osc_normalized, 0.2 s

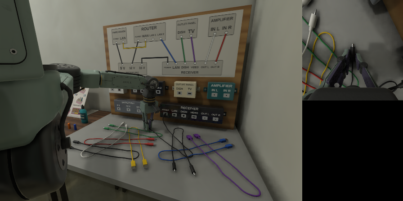R 808 57 800, 7 10 -99, 80 -59 0, 16. Base. Camera 154 -213 1130, 90 35 -25, 35 -94 -2

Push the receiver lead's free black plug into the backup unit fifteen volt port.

[0.000, 0.000, 0.000, 0.000, 0.000, 0.000, 0.86, 0.000, 0.000, 0.000]
